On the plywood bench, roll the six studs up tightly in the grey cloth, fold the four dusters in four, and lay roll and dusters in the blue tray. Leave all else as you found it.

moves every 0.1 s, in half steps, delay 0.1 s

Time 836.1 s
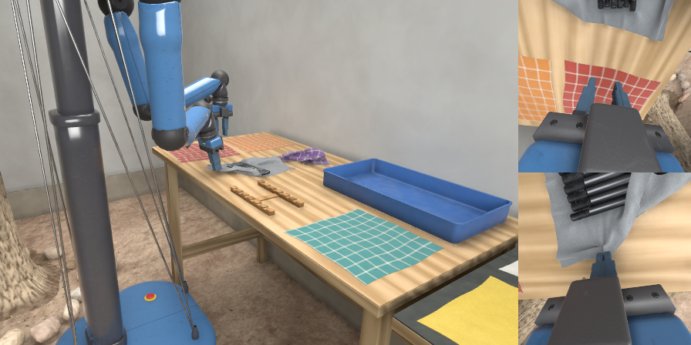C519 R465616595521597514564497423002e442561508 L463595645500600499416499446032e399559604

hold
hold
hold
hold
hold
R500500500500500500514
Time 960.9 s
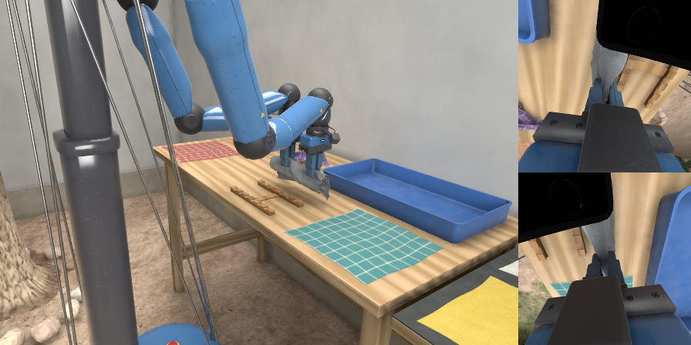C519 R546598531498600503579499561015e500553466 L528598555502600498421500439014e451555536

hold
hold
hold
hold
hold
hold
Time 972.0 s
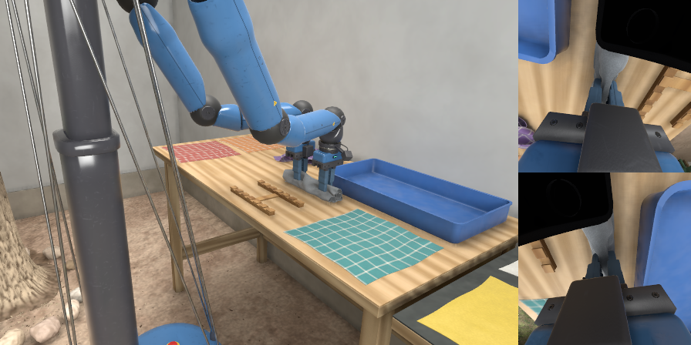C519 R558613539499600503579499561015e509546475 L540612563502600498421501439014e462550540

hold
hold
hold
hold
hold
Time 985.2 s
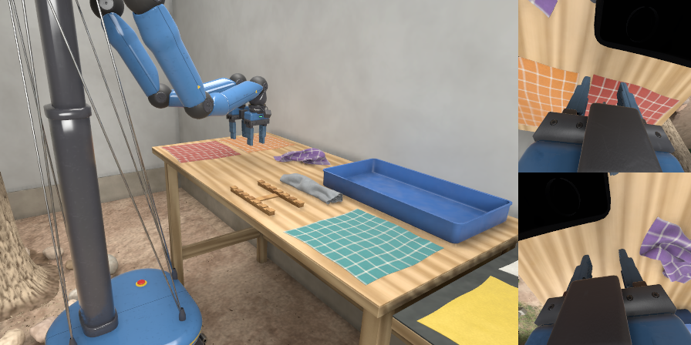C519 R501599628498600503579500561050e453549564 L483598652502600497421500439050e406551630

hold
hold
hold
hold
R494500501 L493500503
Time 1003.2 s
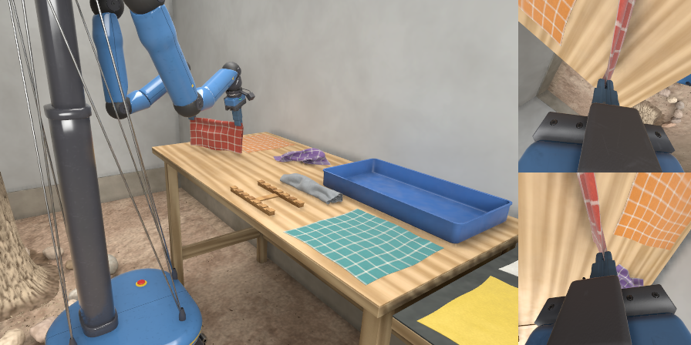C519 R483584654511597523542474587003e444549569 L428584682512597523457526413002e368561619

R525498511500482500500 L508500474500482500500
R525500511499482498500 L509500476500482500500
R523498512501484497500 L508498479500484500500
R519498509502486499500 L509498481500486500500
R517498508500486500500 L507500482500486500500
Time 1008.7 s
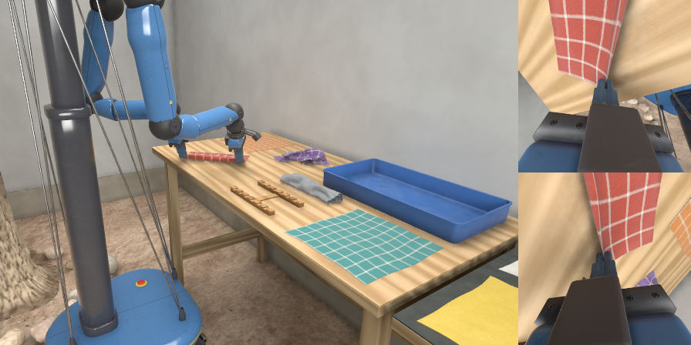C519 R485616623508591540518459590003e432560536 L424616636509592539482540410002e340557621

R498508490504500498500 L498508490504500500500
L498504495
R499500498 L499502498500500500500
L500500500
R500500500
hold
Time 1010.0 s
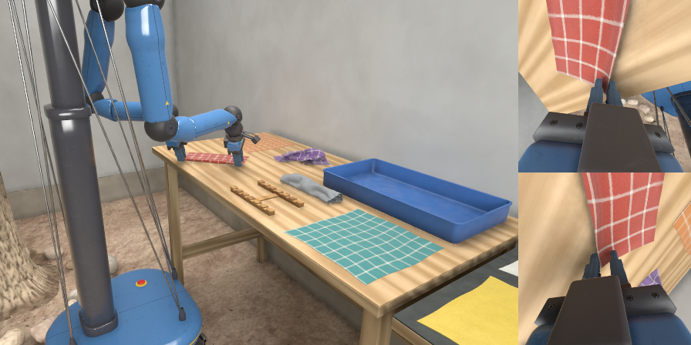C519 R484617620509590542517457589022e429561533 L423617633509591541482542411018e340556624

R498496490 L498494490
R497496488 L497494488
R496494486 L499494487
R496492486 L498494486
R496492486 L497492484
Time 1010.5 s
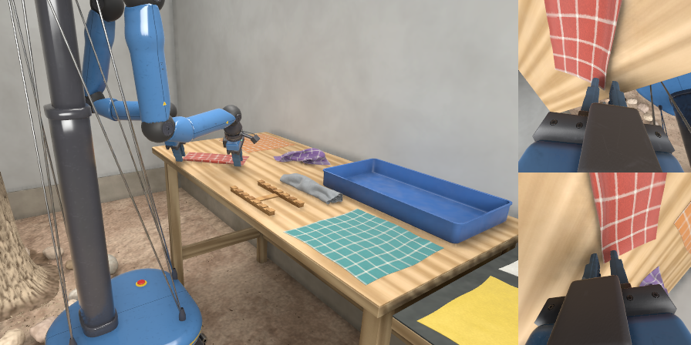C519 R483616617509590542517457589022e428561530 L423616630509591541482542411021e340556625

R496492486 L496490486
R497490488 L498490490
R499488492 L499490492500500500503
R499486494496500502500 L499486494496500502500
R500482496493500503506 L498482496492500501506
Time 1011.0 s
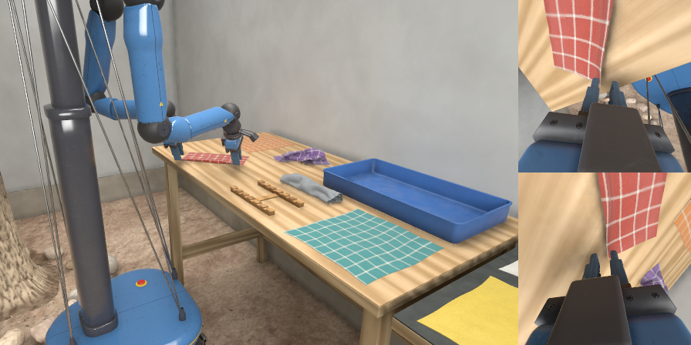C519 R483613614509590542517457589022e426561528 L422613627509591541482542411021e341556627

R499478498488500503500 L499478498488500503500
R499474498484500503510 L499474498485500505504
R500472500482500504500 L499472498482500504500
R500474500480500504507 L500474500482500504500
R500476500482500504500 L500478500485500505500
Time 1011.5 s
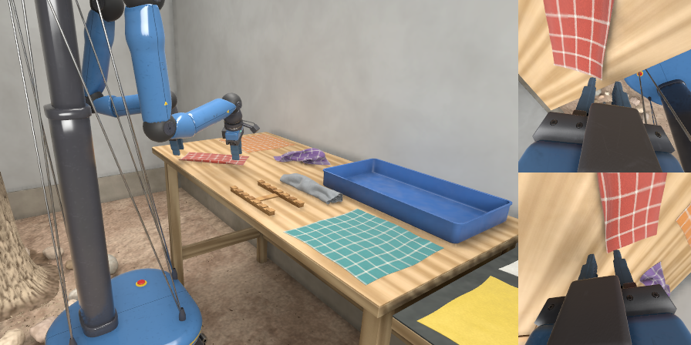C519 R482607613507595531519469593032e429561533 L422607626507595530481530407031e340556624

R500482500486500504500 L500482500486500504500
R499490498 L500490500
L500496500498500501503
hold
hold
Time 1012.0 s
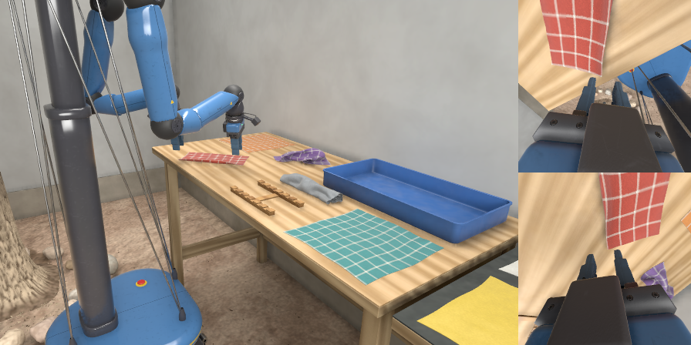C519 R482603613504598521519479596034e433560537 L422603626505598520480521404031e340557621

hold
hold
hold
hold
R497500499498504501500 L502500505500504500500
R497502497498510501500 L505502511500508500500
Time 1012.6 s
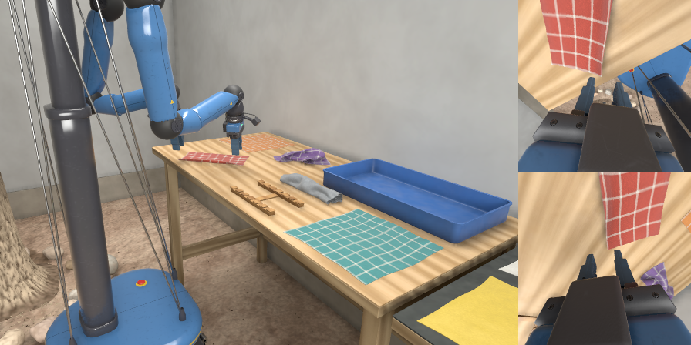C519 R482603613504598521519478596034e433560537 L422603626505598520480521404034e340557621

R494502496498512501500 L509502516498512501500
R491502495498514501500 L511502521497514499500
R490502493498516501500 L513502525497516499500
R489502494498518501500 L515502524498518501500
R487502495499520503500 L518502525498520501500
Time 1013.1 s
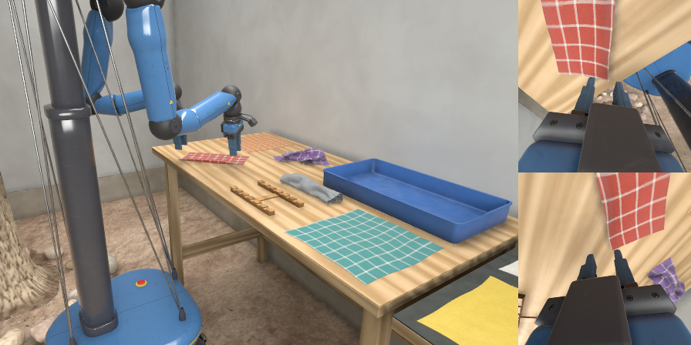C519 R481604611506598519531480593034e432560536 L424603631507598518469519407034e341557618

R485502496497522503500 L519502529498522501500
R483502496496524502500 L522502530496524500500
R481502497497526503500 L524502529496526500500
R479504498497526503500 L525504528498528501500
R480504500497528503500 L527504527498528501500
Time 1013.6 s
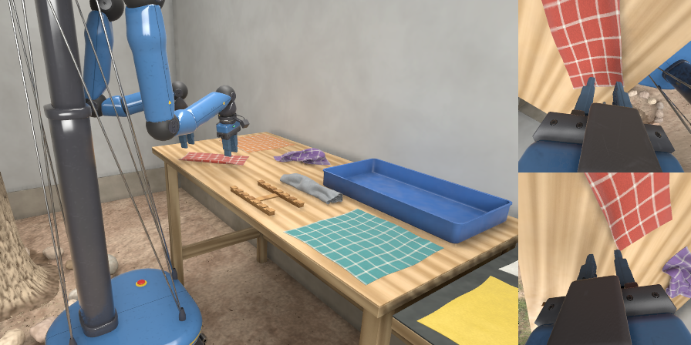C519 R476604610507599515551483584034e430560535 L430604638510599512449516415034e347559614

R479504503497528503500 L527502527496528502500
R476504506497528503500 L529502527496528502500
R476504506500530504500 L530504524496530502500
R477502508500530504500 L530504524497532503500
R476502510498530505500 L531502521497530503500
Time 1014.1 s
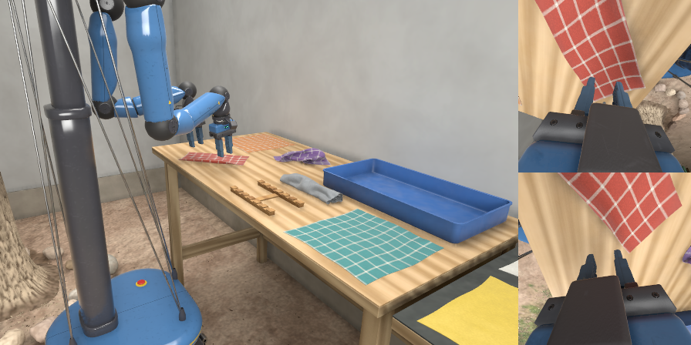C519 R470606611507599511573487567034e429560535 L438605646511599506427513432034e357560615

R476504515498532505500 L530502519496530502500
R479504516500532504500 L529504516496532502500
R479504516500530504500 L528504514497532503500
R478504519500530504500 L528504514497530503500
R478504520500528504500 L527502512497528503500
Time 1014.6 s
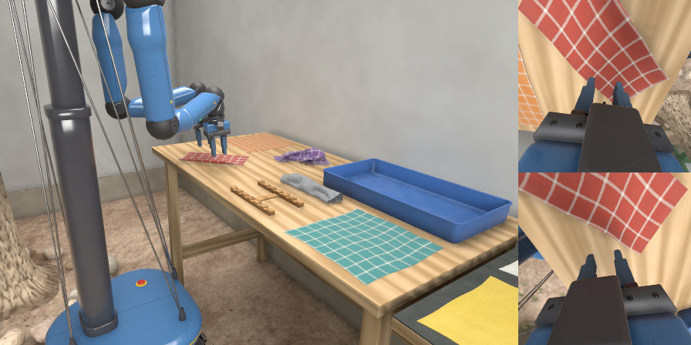C519 R464607615506600508590491543034e430560538 L446607651509600499410508457034e369561619

R483504521500528504500 L524502509497528503500
R483502521500528504500 L521504508497528503500
R485502522500526504500 L520504506499528503500
R485502522502526504500 L519502505499526503500
R487502521502524504500 L517502504499524503500
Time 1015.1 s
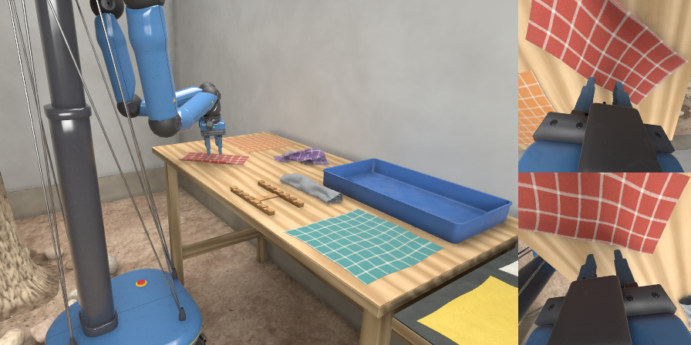C519 R459608621504600506598495517034e431559543 L453608654505600495402504483034e378560623

R489502520502522504500 L516502502500522504500
R491502519502522504500 L514502503500522504500
R493502518502520504500 L512502501499520503500
R494502516502516504500 L509502500498516501500
R493502514501514502500 L507500501499514503500
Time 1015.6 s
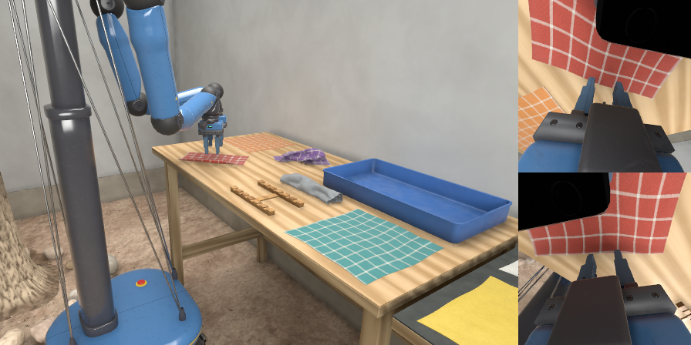C519 R456609626502600507600498495034e431559547 L457609655501600493400501505034e384559626

R495500513501512502500 L507500501501512502500
R498500510501510502500 L506500499500510500500
L503500501500506500500
hold
hold
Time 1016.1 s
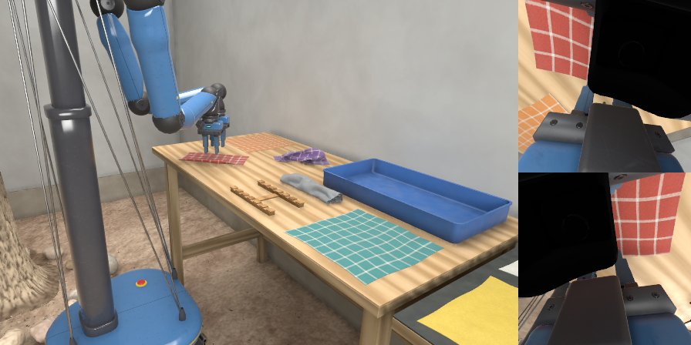C519 R455609629501600507599500485034e432558549 L459609655499600493401500515034e387558627

hold
R499502503 L500504500
R499506503 L500508500
R500510504 L500510500
R500512504 L501510502
R500512504 L501512502
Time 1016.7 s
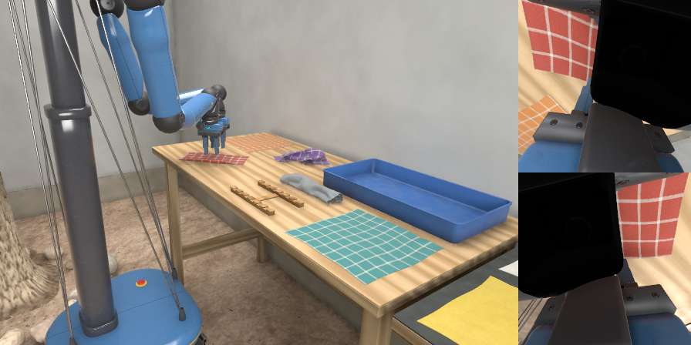C519 R455611630501600507599500485034e432558549 L459611655499600493401500515034e387558627

R499512503 L501514502
R499514503 L501514502
R500514504 L501512502
R499512503 L500512500
R500512500 L500512500
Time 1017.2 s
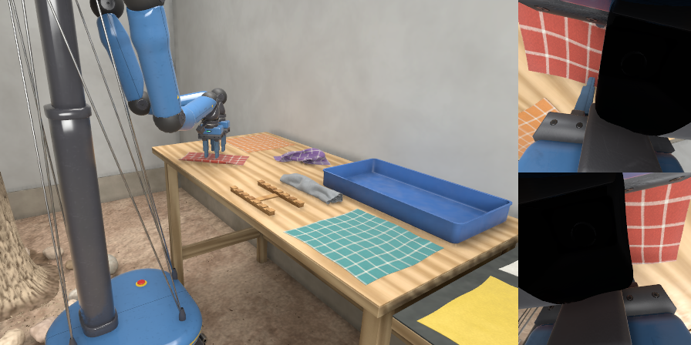C519 R455614631501600507599500485034e432558550 L459614655499600493401500515034e387558627

R500510500 L500510500
R499508498 L500508500
R498508496 L500508500
R500510496 L499508498
R500508496 L499508498
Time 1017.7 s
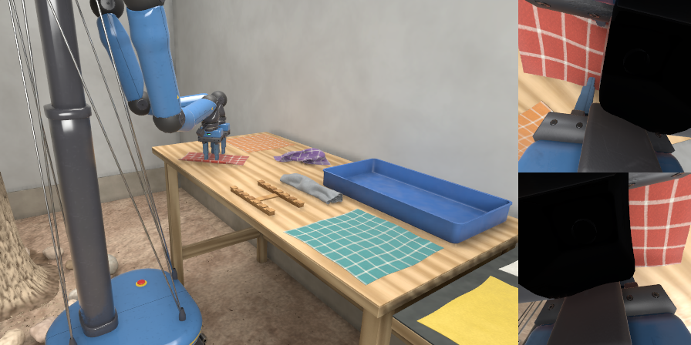C519 R455617631501600507599500485034e432558550 L459617655499600493401500515034e387558627

R499506494 L499508498
R499506494 L499506498
R499508494 L500504500500500500497
L500502500500500500496
L500502500500500500509
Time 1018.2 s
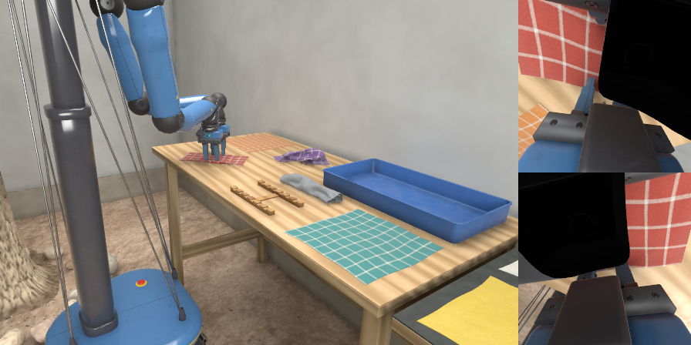C519 R455618630501600508599500485034e432558549 L459619655499600493401500515034e387558627

hold
hold
hold
hold
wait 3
R498508496500502500492 L500502500500500500493
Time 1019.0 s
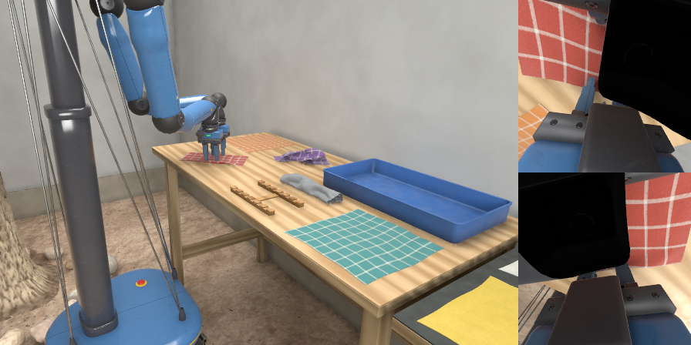C519 R455618630502600508599500485034e432558549 L459619655499600493401500515033e387558627

hold
R500506496499500503500
R501506497 L500502500500500500504
R500502500500500500504
R500502500
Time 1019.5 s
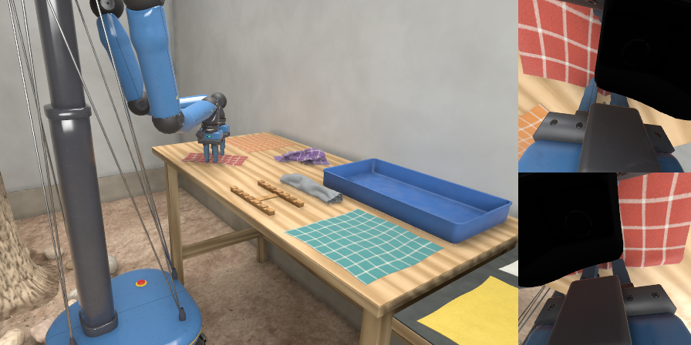C519 R455619630501600507599500485027e432558549 L459619655499600493401500515026e387558627

hold
R500502500500500500496 L501502502500500500496
hold
hold
L498502501500500500504
hold
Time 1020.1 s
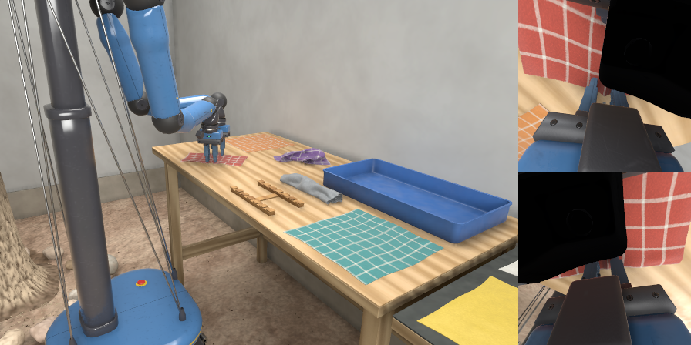C519 R455619630501600508599500485023e432558549 L459619655499600493401500515023e387558627

hold
R500502500500500500492 L500502500501500502494
hold
hold
hold
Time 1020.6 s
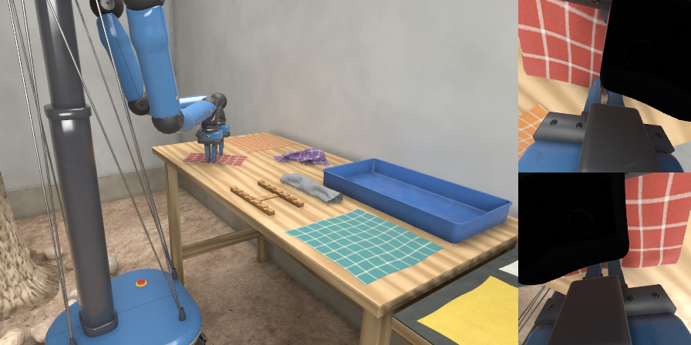C519 R455619630501600508599500485015e432558549 L459619655499600494401500515015e387558627

R500502500500500500496 L500502500500500500495
hold
R500502500500500500494 L500502500500500500494
R500502500500500500494 L500502500500500500495
L500502500500500500495
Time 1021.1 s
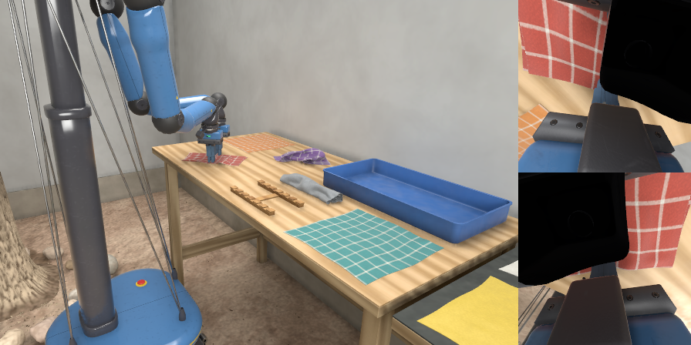C519 R455619630501600508599500485003e432558549 L459619655499600494401500515002e387558627

hold
hold
hold
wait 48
R500498500 L501500502
R500496500 L501496502
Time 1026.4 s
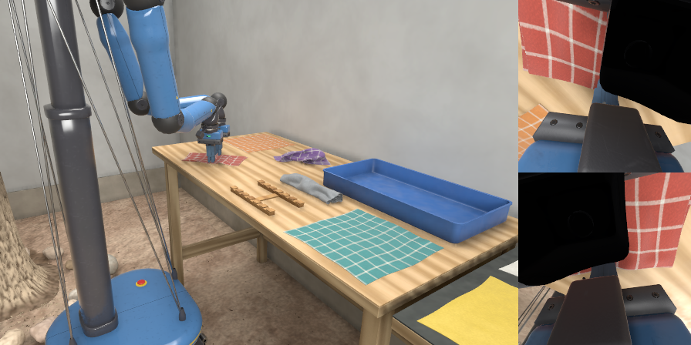C519 R455619630501600508599500485003e432558549 L459619655499600494401500515002e387558627

R500492500499500498500 L500492500499500498500
R500488500 L500488500
R499486498 L498486501499500498500
R500484500499500498500 L498484501499500498500
R500484500 L500484500499500498500
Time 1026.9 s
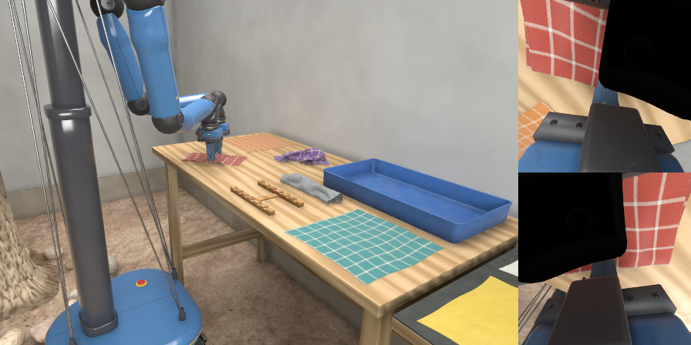C519 R455616630502600508599499485003e431558548 L459616655500600493401501515002e386558627

R500486500499500498500 L502484499
R500486500 L500486500499500498500
R499488498499500498500 L500488500
R499490498 L500490500
R500492500 L500492500
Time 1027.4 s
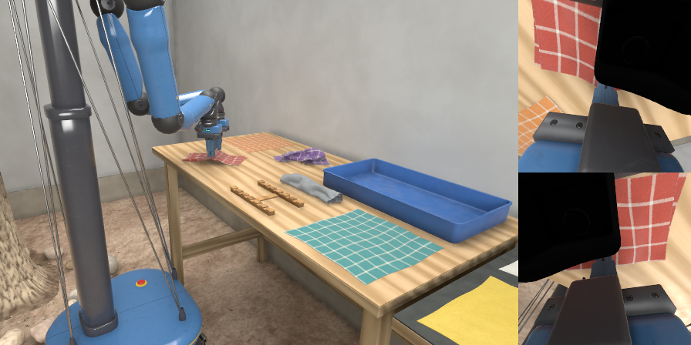C519 R455612630504600507599497485003e431558549 L459612655502600492401503515002e385559627

hold
R500498500
hold
hold
R500494500499500498500 L500494500501500497500
R500488500498500496500 L500486500500500496500
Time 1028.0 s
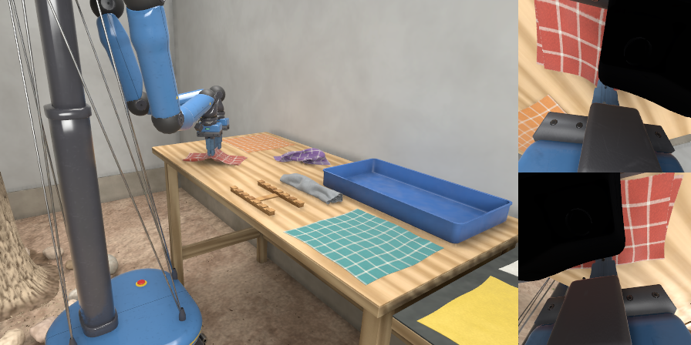C519 R455611630504600507599497485003e431558549 L459611655502600492401503515002e386559627

R499482498498500496500 L500482500
R499478498500500496500 L500478500498500496500
R500474500499500494500 L500474500499500494500
R500474500498500495500 L500472500499500494500
R498472501498500495500 L500472500499500494500
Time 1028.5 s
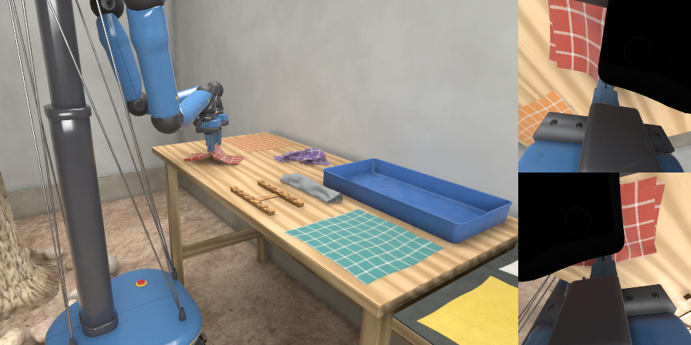C519 R455607629508599506599493485003e431558549 L459607655505600492401507515002e384559626

R499472498499500494500 L500474500498500495500
R500474500500500496500 L498474501498500495500
R500478500498500496500 L500476500500500496500
R500480500498500496500 L500482500500500496500
R499486498498500496500 L500486500
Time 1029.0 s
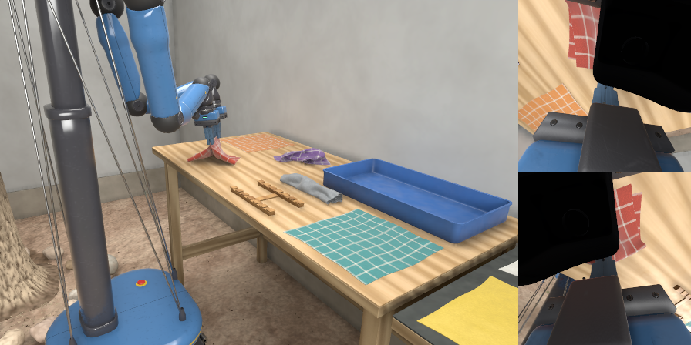C519 R455599630513599505598488485003e430558550 L459599655511599491402513515002e383559626

L500492500
R500498500
hold
hold
R500502496 L500504496
R499508492501500502500 L499508494
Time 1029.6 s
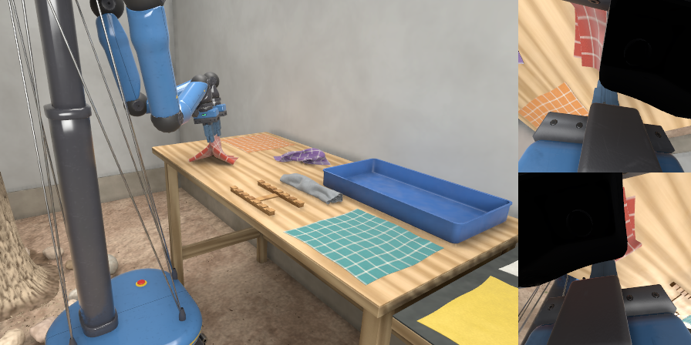C519 R455597630515599505598486485003e430558551 L459597655512599491402514515002e383559626

R498512490 L498510490501500502500
R497514488500500504500 L497512488502500504500
R497516488 L497516488502500504500
R497518488502500504500 L497518488500500504500
R497518488502500504500 L497518488
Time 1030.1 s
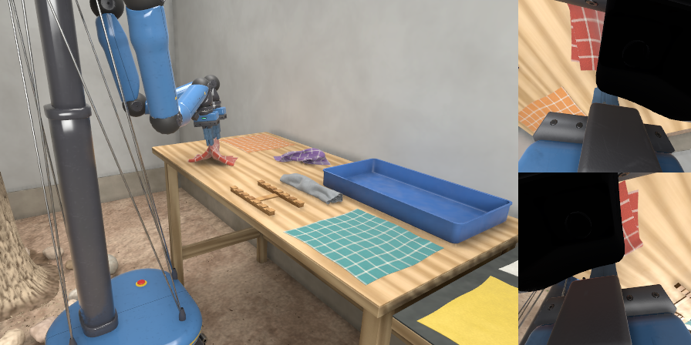C519 R454601627512599505598489485003e430558548 L459601652510599491402511515002e382559625

R499516487500500504500 L498518490502500504500
R498516490500500504500 L498516490502500504500
R498518490 L499516492502500504500
R498518490500500504500 L499518492
R499518492 L499518492501500502500
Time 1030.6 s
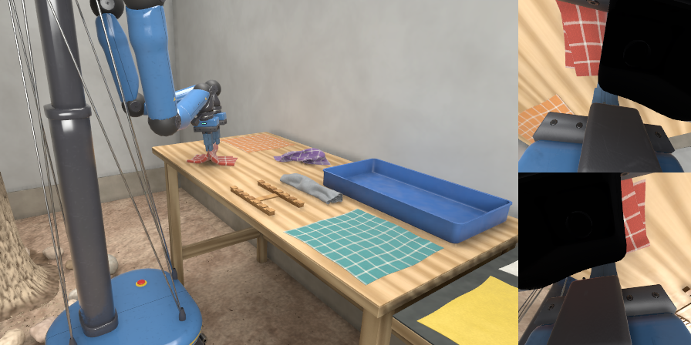C519 R454605624509599506599492485003e430559544 L458606650506599492401507515002e381560624

R499518492500500504500 L499516492502500504500
R499518492 L499516492503500503500
R499516494499500503500 L499516494503500503500
R498516495499500503500 L498516495
R498514496499500503500 L498516496501500502500
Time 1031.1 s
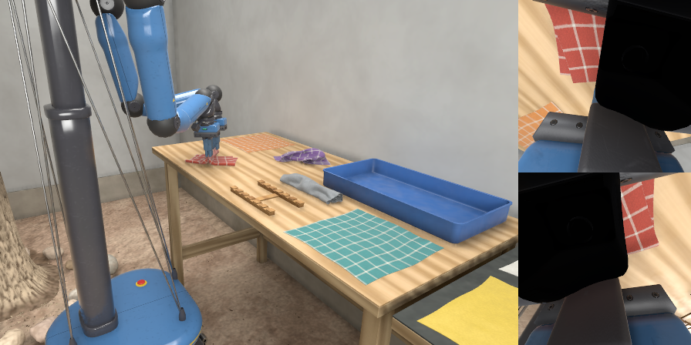C519 R453611622505600505599496485003e429560542 L458610647503600494401504515002e381560623

R498514496499500503500 L499516498501500502500
R499514498499500503500 L499514498501500502500
R501516497499500503500 L499514498503500503500
R501514497499500503500 L499514498
R498514496 L501512497501500502500
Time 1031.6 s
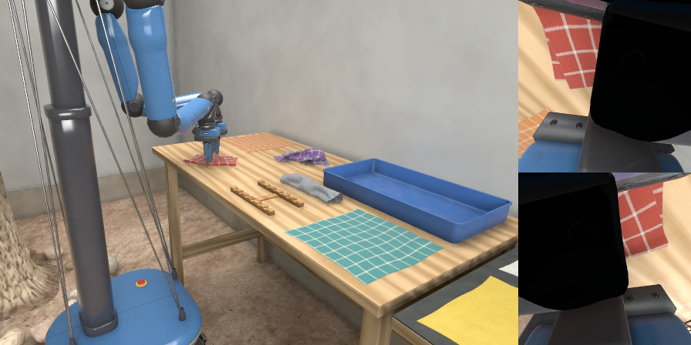C519 R453614621503600504599498485003e430560542 L457614647502600495401502515002e381560623

R499512498499500503500 L499512498
R499510498 L499510498501502502500
R499508498 L499510498
R499508498 L500506500
L500504500
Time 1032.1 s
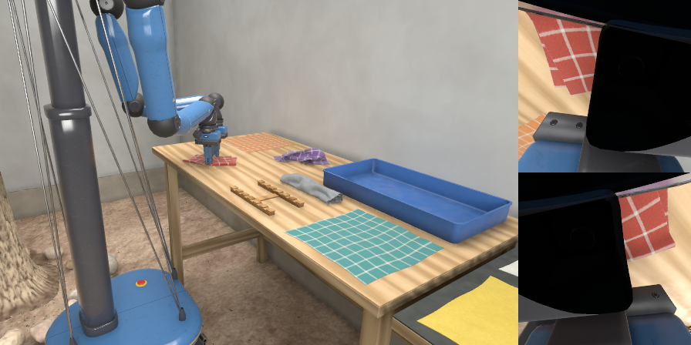C519 R453618621501600504599500485003e430560542 L458618646500600496401500516002e382559623

hold
hold
R499502498500500500505 L498504501502500499510
L498504501502500499505
R499502498498500501511 L500504500500498500511
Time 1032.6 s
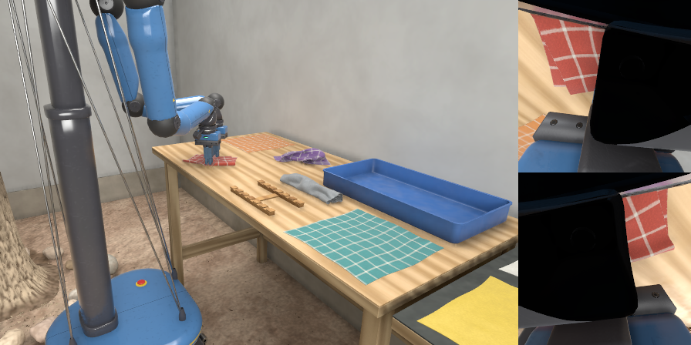C519 R453618621501600504599499485003e430560542 L458618646500600496401500516002e382559623

hold
L501504502500500500500
hold
L498504501
hold
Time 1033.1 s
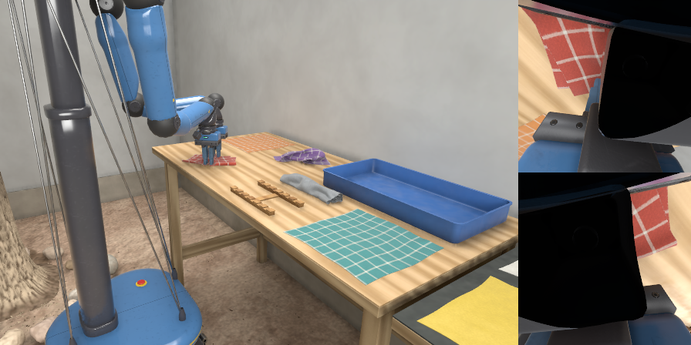C519 R453618621501600504599500485014e430560542 L458618646500600496401500515013e382559623

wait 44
R500500500500500500510 L498504501500500500510
hold
hold
hold
hold
hold
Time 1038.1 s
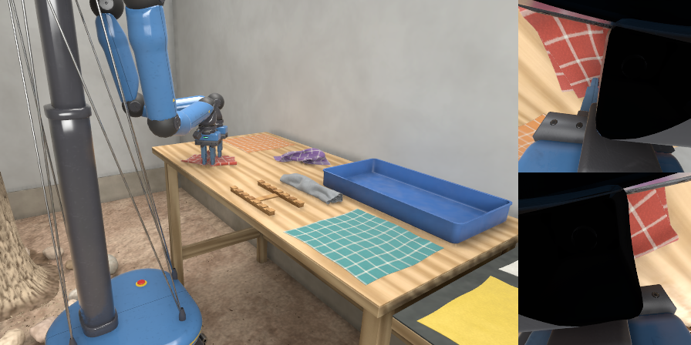C519 R453618621501600504599500485024e430560542 L458618646500600496401500515022e382559623

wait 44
R500500500500500500511 L498504501500500500512
hold
hold
hold
hold
hold
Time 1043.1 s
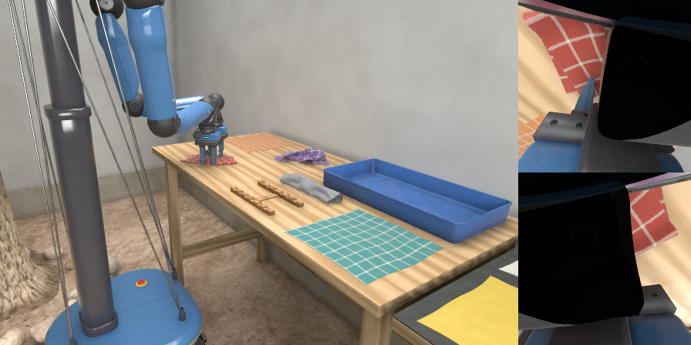C519 R453618621501600504599500485035e430560542 L458618646500600496401500515034e382559623

R500502500500500500512 L498504501500500500512
hold
R500500500500500500512 L498504501500502500512
hold
R500500500500500500511 L498504501502500499511
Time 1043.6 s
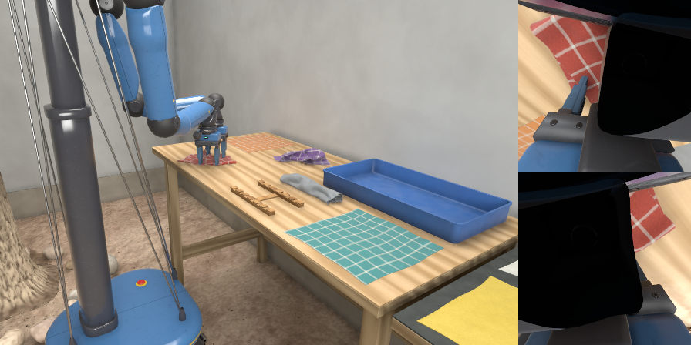C519 R453618621501600504599500485059e430560542 L458618646499600496401500516058e382559623

hold
R501500502500500500509 L498502501500500500510
hold
R500500500500500500508 L498502501499500498508
R500498500
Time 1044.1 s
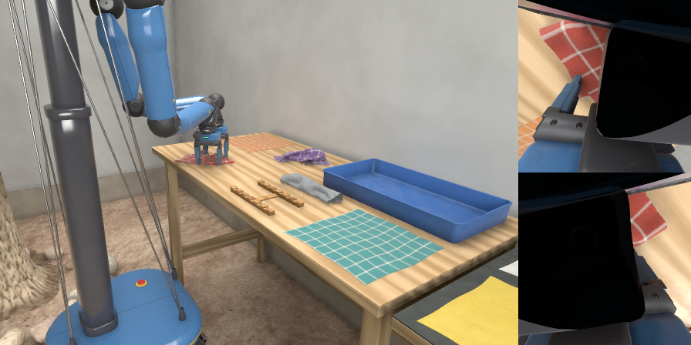C519 R453619621501600504599500485085e430560542 L458618646499600497401499515085e382559623

R500498500500500500504 L500502500499500498504
hold
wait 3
R500496500 L498500501
R499494498 L498496501
R499490498 L499490503
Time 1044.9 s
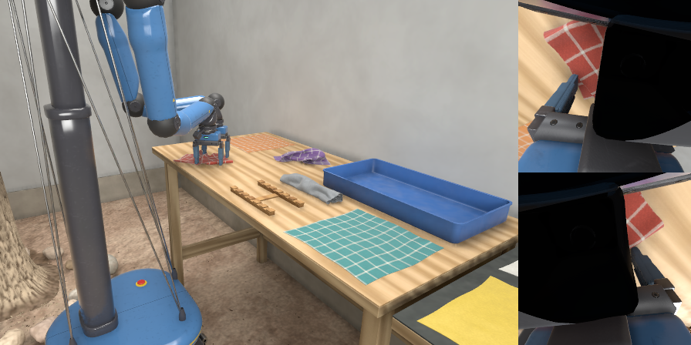C519 R453618621501600504599500485090e430560542 L458618646499600496401500515090e382559623

R499486498499500498500 L502486504501500497500
R498482496 L502484504
R498480495499500498500 L499480503499500498500
R500478496 L500478504498500496500
R500478496501500497500 L502476504
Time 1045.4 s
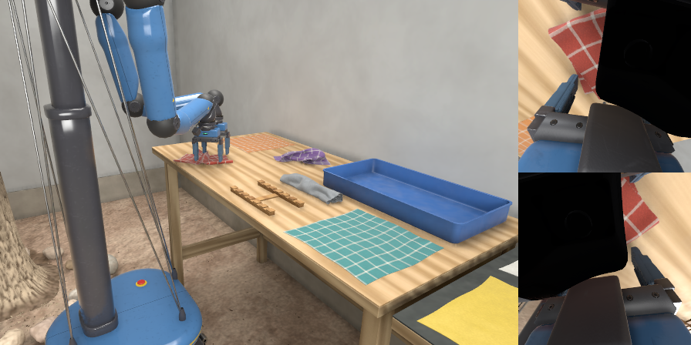C519 R453614620502600503599499485090e429560541 L458614647501600496401501515090e382560623

R499476494500500496500 L502476504499500498500
R498476495498500496500 L502476505501500497500
R498476495 L501476506501500497500
R499476494499500498500 L501476506498500496500
R499478492498500496500 L501478506
